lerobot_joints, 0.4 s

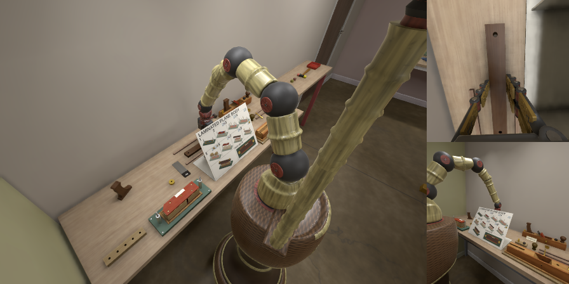R joints 28 31 38 79 0 31 -104, 560 -281 25, 1 0 -100, -97 24 -1, 39. Torso joints 348. Base. Camera 50 516 914, 36 -63 -69, -86 -51 2
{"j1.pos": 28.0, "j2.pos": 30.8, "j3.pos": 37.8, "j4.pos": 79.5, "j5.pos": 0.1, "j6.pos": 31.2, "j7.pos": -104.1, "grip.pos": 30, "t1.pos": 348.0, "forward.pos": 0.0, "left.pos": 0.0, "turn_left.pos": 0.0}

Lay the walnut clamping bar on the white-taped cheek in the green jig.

{"j1.pos": 27.8, "j2.pos": 28.2, "j3.pos": 37.2, "j4.pos": 80.9, "j5.pos": 0.1, "j6.pos": 33.0, "j7.pos": -103.9, "grip.pos": 24, "t1.pos": 348.1, "forward.pos": 0.1, "left.pos": 0.0, "turn_left.pos": 0.0}
